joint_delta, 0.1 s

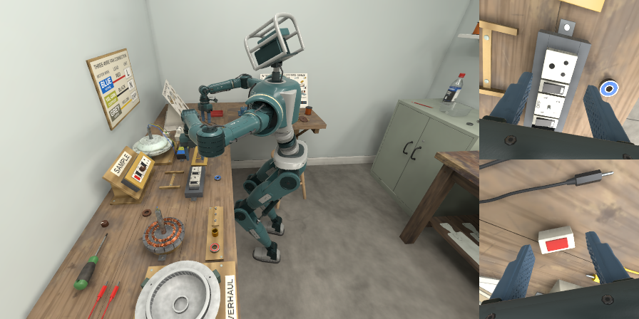R joints 85 44 -93 81 -86 82 -24, 527 -247 62, -4 10 -99, -87 49 8, 59. L joints 102 74 -104 128 -89 86 -16, 347 294 111, -1 1 -100, -94 -34 0, 59. Torso joints 330. Base. Camera -108 1091 675, 23 -81 -54, -96 -28 0

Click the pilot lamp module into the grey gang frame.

R538473452491491494545500 L505500497500503501500500 T498 B500500500
